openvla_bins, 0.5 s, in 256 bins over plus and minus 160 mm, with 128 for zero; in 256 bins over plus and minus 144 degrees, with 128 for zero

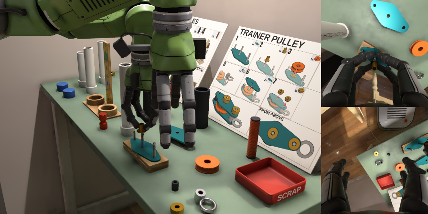R 17 19 586, 0 92 39, -11 -39 91, 126, tips 18 -74 147, 18 74 147, -18 74 147, -18 -74 147. L -38 36 857, 0 92 39, 87 19 -45, 1, tips 18 9 145, 18 -7 144, -18 -13 147, -18 14 146. Base. Camera 455, 0 -92 -39

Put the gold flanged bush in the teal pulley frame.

128 128 128 128 128 128 255 128 128 128 128 128 128 128 128 128 128 128 128 130 131 131 129 128 128 1 128 128 128 128 128 128 128 128 128 128 128 128 128 128 128
